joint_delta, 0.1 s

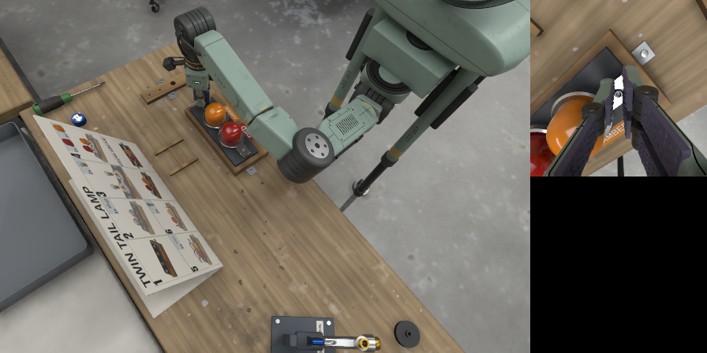R joints -9 106 75 101 72 101 -49, 570 -337 934, 0 0 -100, -73 -68 0, 8. Torso joints 577. Camera 917 151 1714, -37 -23 -90, -71 69 11

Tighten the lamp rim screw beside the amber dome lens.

R505494493500501512805492
